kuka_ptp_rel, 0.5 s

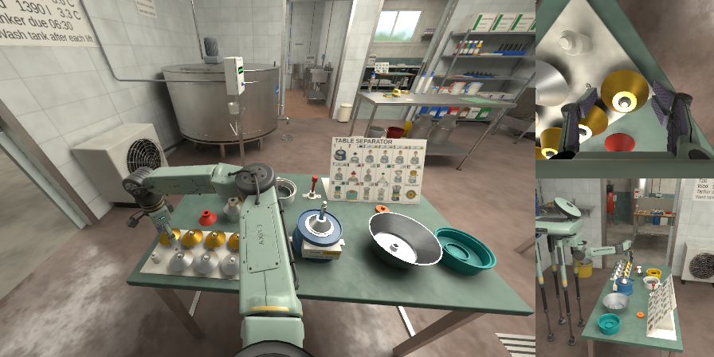R joints -2 100 -99 85 -79 82 -55, 642 403 26, 0 0 -100, 64 77 0, 86. Torso joints 606. Base. Camera 244 6 586, 81 5 -58, 6 -100 0

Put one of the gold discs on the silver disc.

PTP_REL {A1 0.06, A2 0.00, A3 -0.02, A4 0.08, A5 0.01, A6 0.00, A7 0.00}
GRIP(68.3)
